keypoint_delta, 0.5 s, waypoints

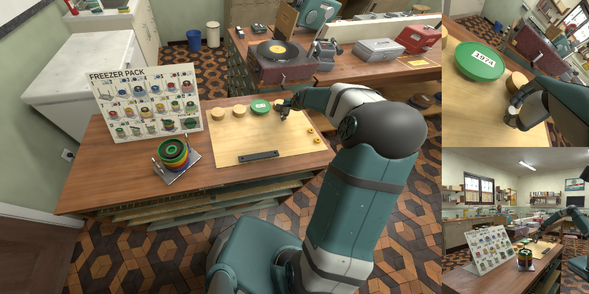R 322 574 581, 0 100 0, 20 0 98, 24, tips 15 27 124, 21 67 125, 4 67 125. Base. Head 30 56. Camera 1421, 0 83 56, 100 0 0

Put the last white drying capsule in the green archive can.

R500502500501501509498501492t500504500i500495500m500495500 B500500500
